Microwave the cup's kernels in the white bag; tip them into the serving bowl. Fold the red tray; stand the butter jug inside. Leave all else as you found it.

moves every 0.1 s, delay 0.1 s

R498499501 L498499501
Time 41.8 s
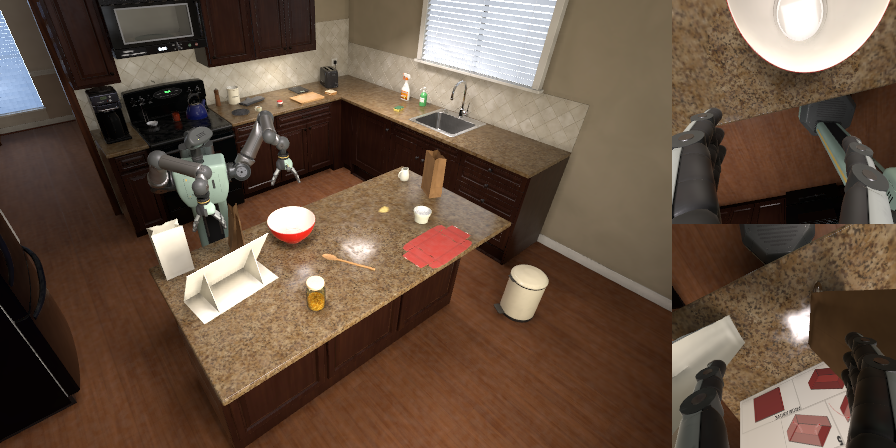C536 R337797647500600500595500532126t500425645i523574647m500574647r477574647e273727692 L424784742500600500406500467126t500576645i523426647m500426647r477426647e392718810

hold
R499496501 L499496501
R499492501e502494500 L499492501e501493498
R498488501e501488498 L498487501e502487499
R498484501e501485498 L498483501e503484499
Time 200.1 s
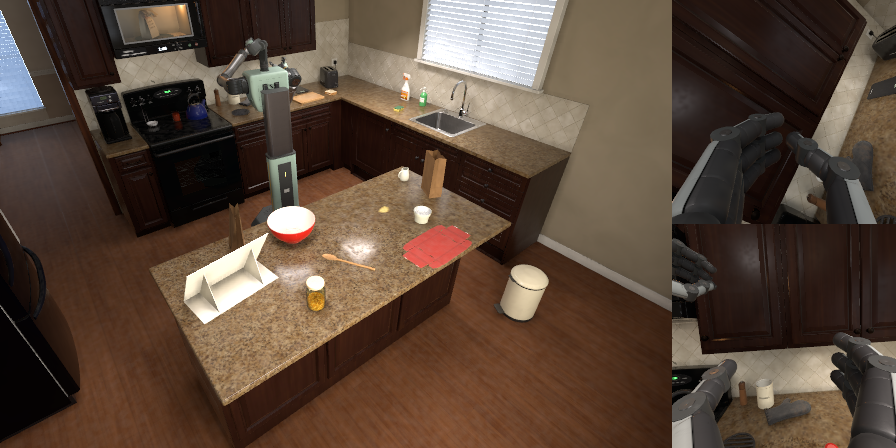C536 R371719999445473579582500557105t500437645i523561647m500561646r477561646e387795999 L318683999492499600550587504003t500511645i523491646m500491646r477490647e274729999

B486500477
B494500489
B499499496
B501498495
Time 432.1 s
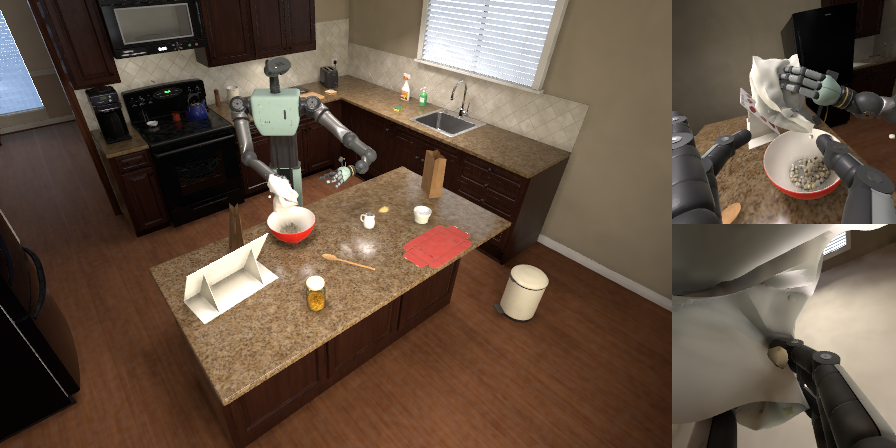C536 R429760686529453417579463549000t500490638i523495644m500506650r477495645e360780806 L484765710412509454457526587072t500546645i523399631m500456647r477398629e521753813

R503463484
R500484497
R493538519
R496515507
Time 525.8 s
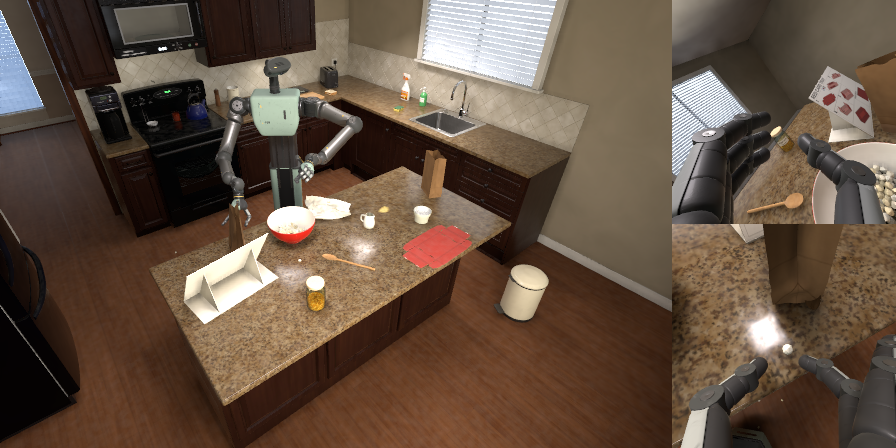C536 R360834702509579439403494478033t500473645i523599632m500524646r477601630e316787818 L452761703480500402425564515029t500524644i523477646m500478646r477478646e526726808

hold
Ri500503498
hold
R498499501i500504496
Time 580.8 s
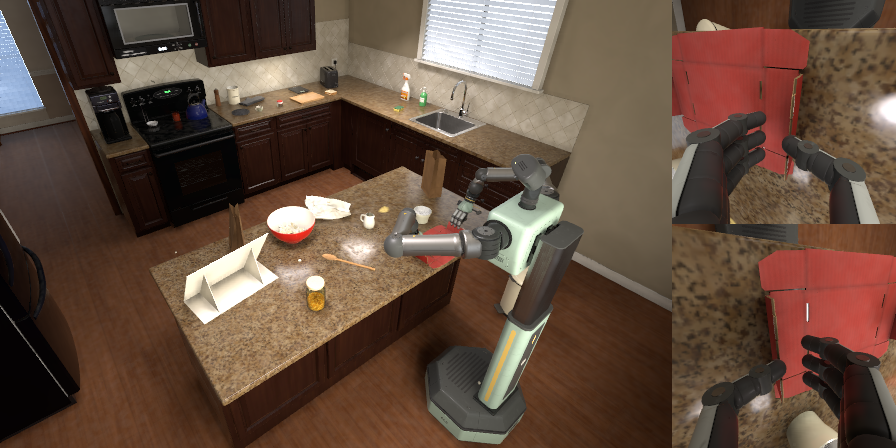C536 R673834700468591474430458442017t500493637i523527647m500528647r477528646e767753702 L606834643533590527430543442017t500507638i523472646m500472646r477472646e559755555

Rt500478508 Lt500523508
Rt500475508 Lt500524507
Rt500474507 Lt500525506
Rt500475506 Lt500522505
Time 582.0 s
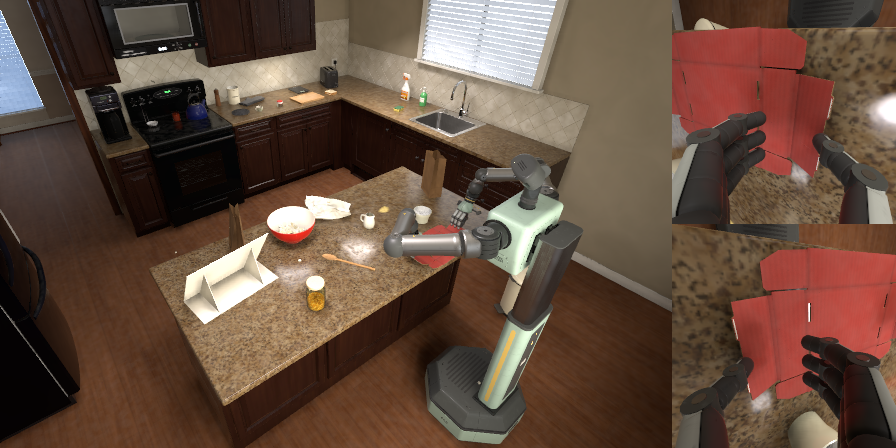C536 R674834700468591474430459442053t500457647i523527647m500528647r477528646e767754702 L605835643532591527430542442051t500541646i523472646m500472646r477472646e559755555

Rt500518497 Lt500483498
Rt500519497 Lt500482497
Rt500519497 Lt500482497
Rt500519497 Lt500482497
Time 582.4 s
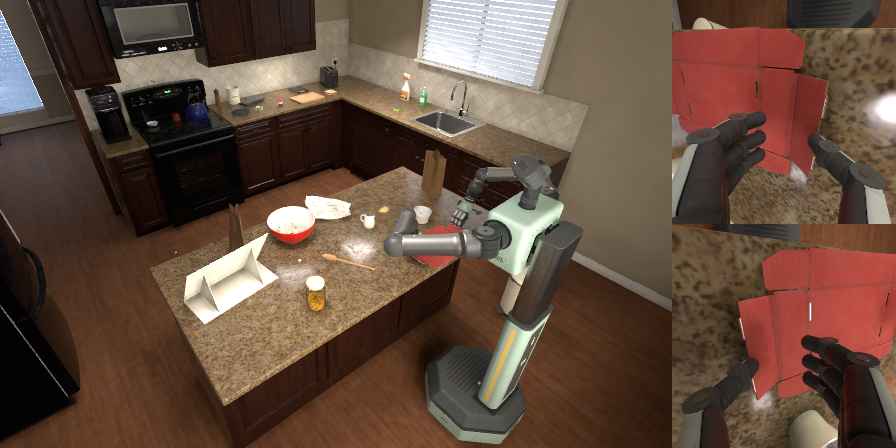C536 R674834701468591475430459442046t500464646i523527647m500528647r477528646e768753702 L605834642531591527430541442045t500535645i523472646m500472646r477472646e559755555

R496500495t500519496 L505500502
R496498495 L506497502t500484497
R497499495t500515497 L505498502t500487498
hold
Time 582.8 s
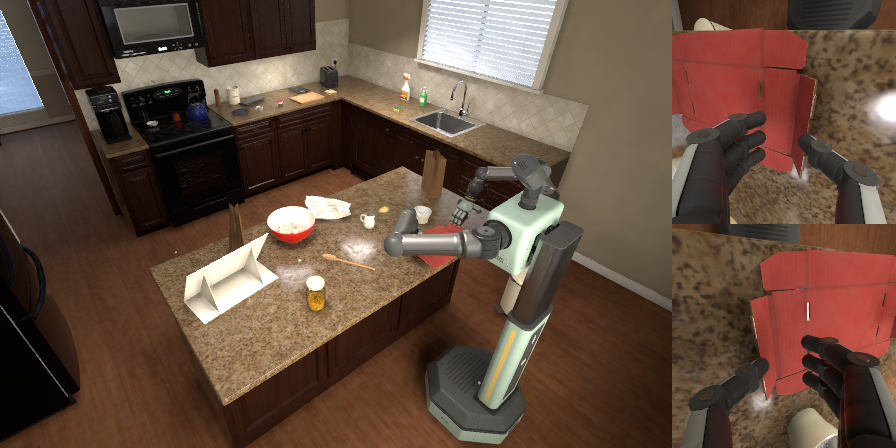C536 R674832700468591475430459442033t500477643i523527647m500528647r477528646e767753702 L605833643532591527430542442033t500523643i523472646m500472646r477472646e559754555

Rt500504500 Lt500497500
Rt500499501 Lt500502501
Rt500495502 Lt500505502
R499502497t500492503 L501502499t500508502
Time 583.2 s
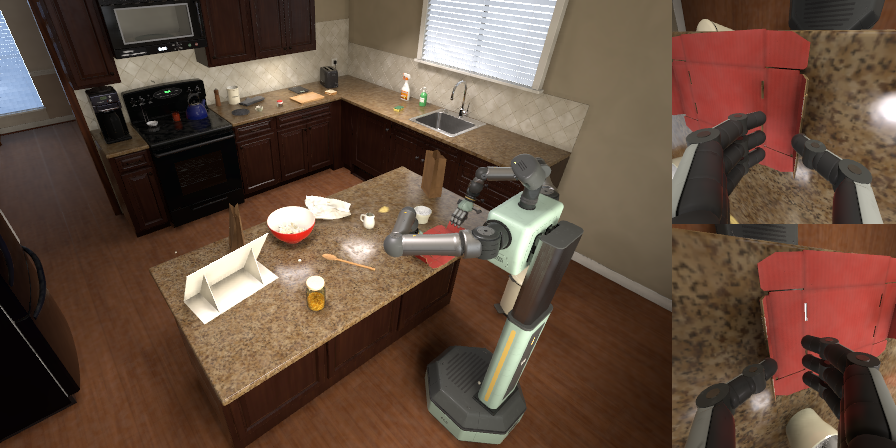C536 R673832700468591474430458442026t500484641i523527647m500528647r477528646e768753702 L605832643532591527430542442028t500518642i523472646m500472646r477472646e559754555

R493502495t500490504 L495503496t500509503
R485503492t500489504 L487503494t500510503
R477504491t500488504 L480502493t500508502
R473505490t500487504 L475501493
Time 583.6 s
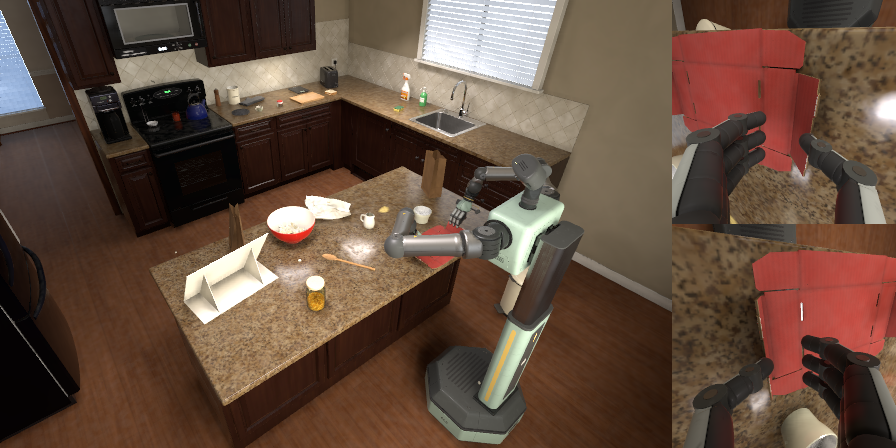C536 R670832699467591474430458442033t500477644i523527647m500528647r477528646e765753703 L602833641533590528430543442037t500527645i523472646m500472646r477472646e559754553

R473501493t500494501 L473500493t500502499
R475499494t500499500e475500505 L475499493t500500499e499495492
R477498495t500501499 L477499495e499495498
R479498497 L478499497e499495500
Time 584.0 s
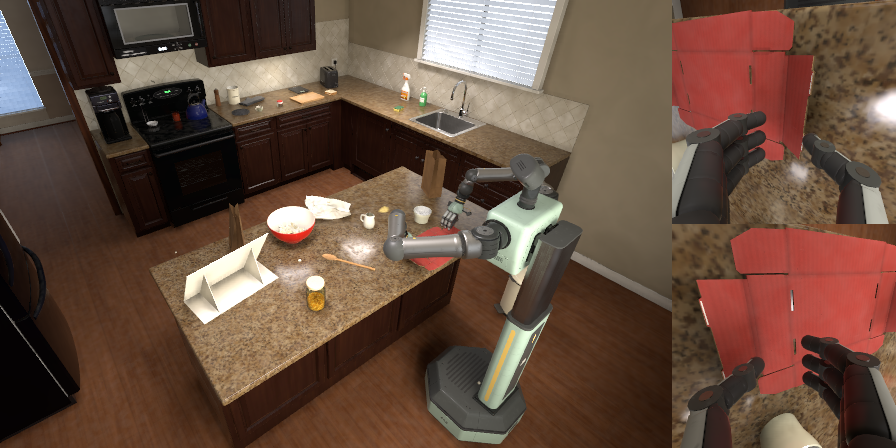C536 R657833696468591473430458442041t500469646i523527647m500528647r477528646e755755706 L590833639533590528431543442040t500530645i523472646m500472646r477472646e558753548

R482499499 L481499499e499498503
R485500501 L485500501
R492500501 L492500501
hold
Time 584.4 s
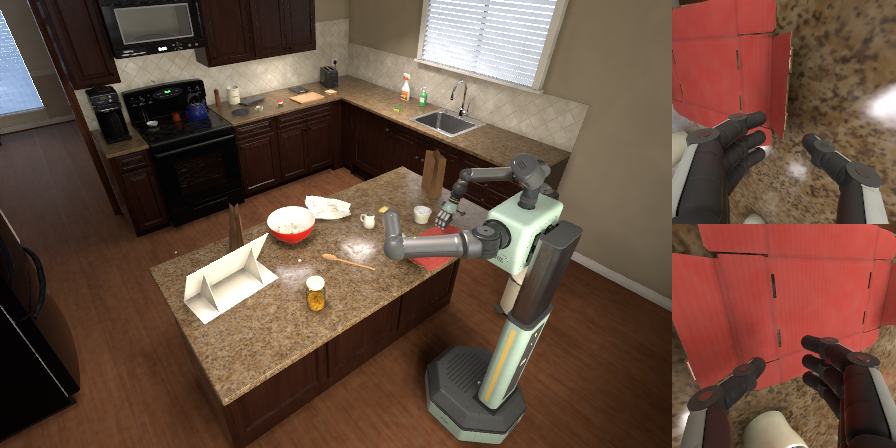C536 R650833696467591473430458442040t500470645i523527647m500528647r477528646e747755707 L582833639533590528431543442040t500529645i523472646m500472646r477472646e558752547

R501499499
hold
hold
hold
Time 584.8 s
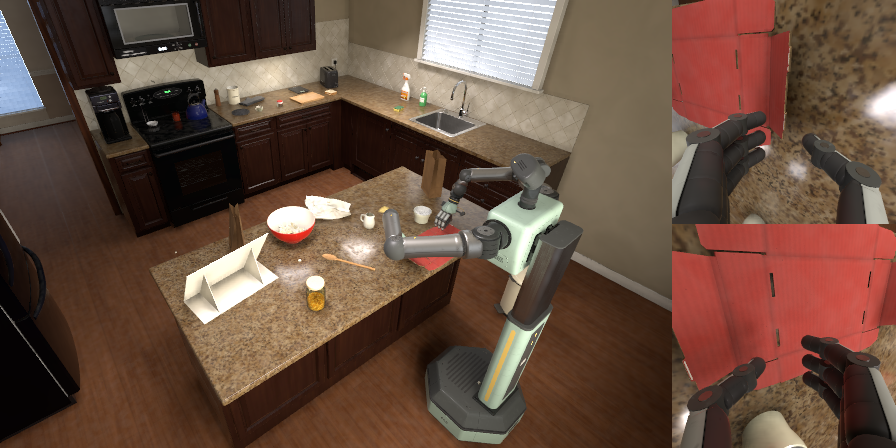C536 R650833696467591473430458442040t500470645i523527647m500528647r477528646e746755707 L583833639533590528431543442040t500529645i523472646m500472646r477472646e558752547

hold
hold
L501499499
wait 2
R510495507502500498500 L492493493497501503500
R518489514504500495500 L485487487495501506500
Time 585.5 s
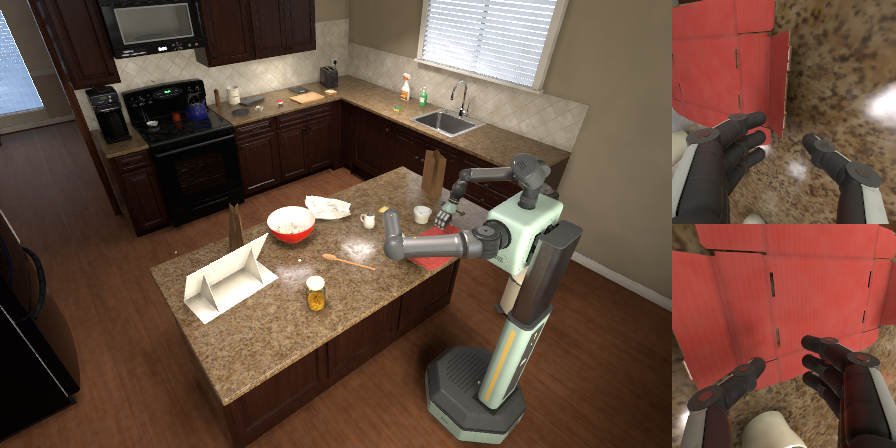C536 R650833696467591473430458442040t500470645i523527647m500528647r477528646e746755707 L582833639533590528431543442040t500529645i523472646m500472646r477472646e558752547

R513483510504500495500 L490483490495501506500
R505482502503500496500 L499483496497500504500
R501488499 L501488500498500502500
hold
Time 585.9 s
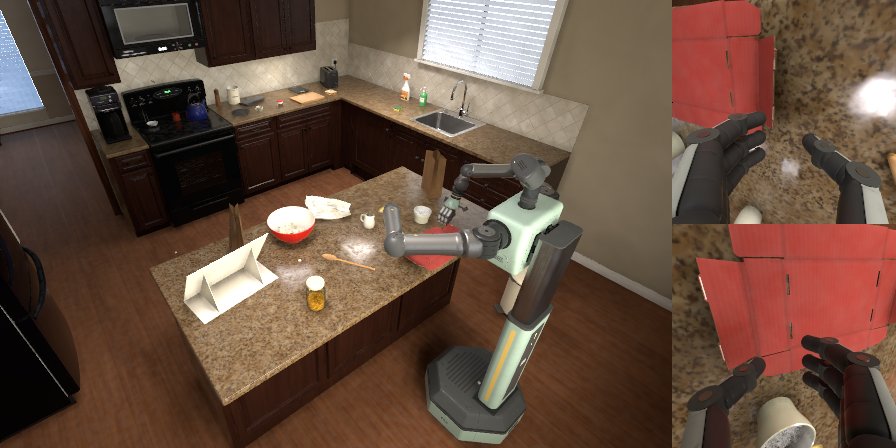C536 R655827700473594478428465440040t500470645i523527647m500528647r477528646e747751707 L578827636527594522427535441040t500529645i523472646m500472646r477472646e558747548

R500500499
hold
hold
hold
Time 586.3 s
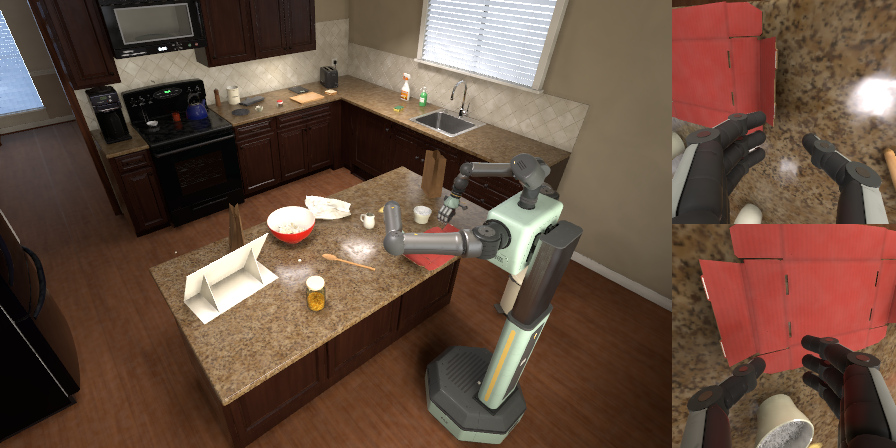C536 R654826700474594478428466440040t500470645i523527647m500528647r477528646e746750707 L578826636526594521427534440040t500529645i523472646m500472646r477472646e558747549

L502499498
R501499498 L502499498
hold
hold
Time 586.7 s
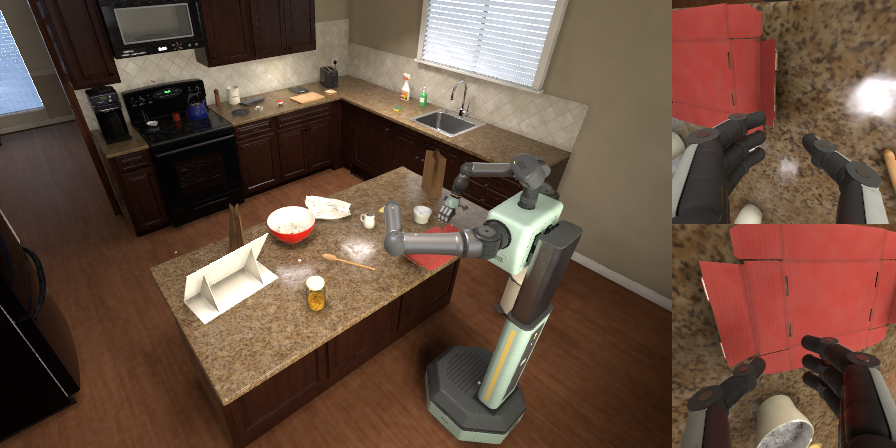C536 R654826700474594478428466440040t500470645i523527647m500528647r477528646e746750707 L578826635526594521427534440040t500529645i523472646m500472646r477472646e558747548

hold
R501503493 L514502505
R501506486 L526505510
R502508484 L531506513
R501507485 L531505513501499500500
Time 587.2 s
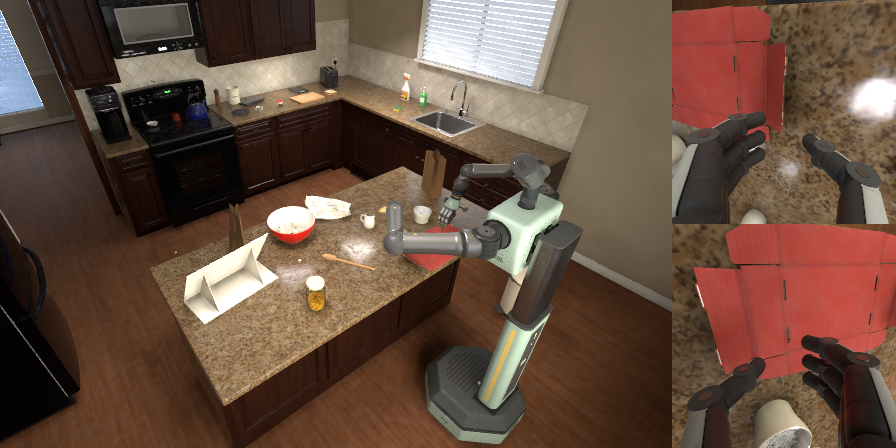C536 R654828697474594478428466440040t500470645i523527647m500528647r477528646e746751707 L584828638526594521427533440040t500529645i523472646m500472646r477472646e558748551

R500507484 L531506513e502505518
R500508483 L531506512e502502522
R501509484500499500500e497503500 L531506512
R500510487 L530506512
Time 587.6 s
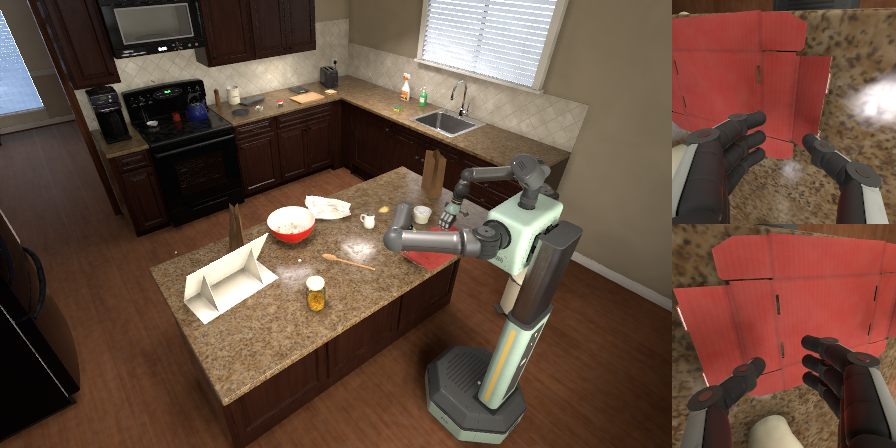C536 R654831690474594478428466440040t500470645i523527647m500528647r477528646e746754707 L597830644526594521427534440040t500529645i523472646m500472646r477472646e559750559

R499512490 L530508513
R500516492 L527512511501500499500
R499516496 L519519508
R499515497 L511524505
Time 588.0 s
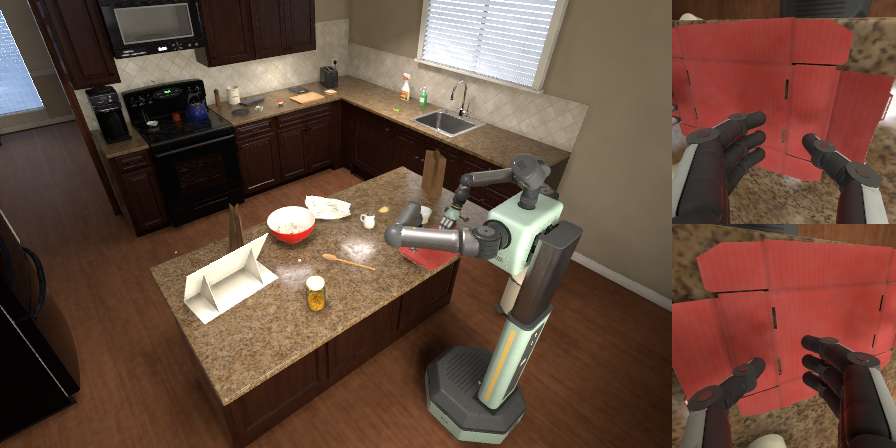C536 R654837686474594478428466439040t500470645i523527647m500528647r477528646e745756707 L610835649526594522428534440040t500529645i523472646m500472646r477472646e561753569

R499509497 L505517502
hold
hold
hold
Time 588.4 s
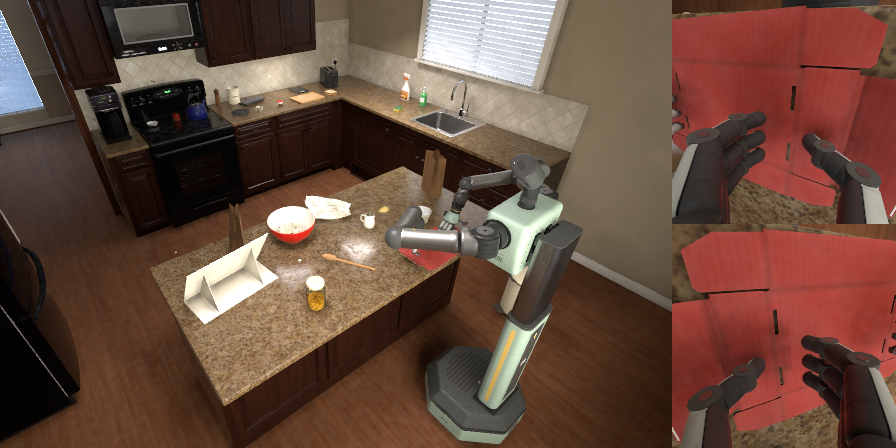C536 R653842685474594478428466439040t500470645i523527647m500528647r477528646e744758707 L612842651527594522428534440040t500529645i523472646m500472646r477472646e562757571

hold
R501499500
R500499501
L499499499
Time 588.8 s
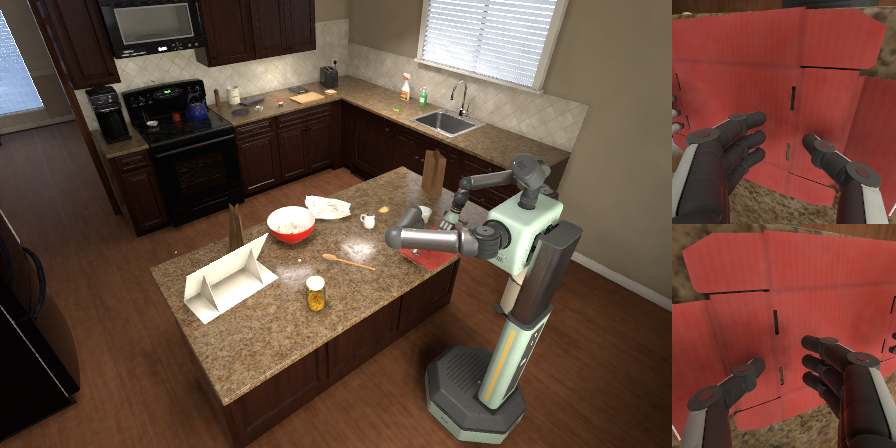C536 R653841685474594478428466439040t500470645i523527647m500528647r477528646e744758707 L612842651527594522428534440040t500529645i523472646m500472646r477472646e562757571

hold
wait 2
L501500499
R500500499
R500501499 L501501499
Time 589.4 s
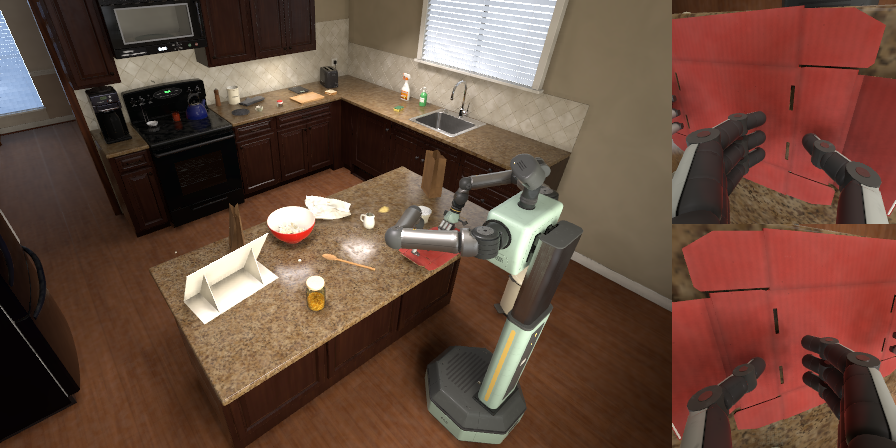C536 R653841686474594478428466439040t500470645i523527647m500528647r477528646e744758707 L612842651526594522428534440040t500529645i523472646m500472646r477472646e562757571

R501501499 L501501499
R498501499 L498501499
R494501499 L493501499
R488501499 L488501499
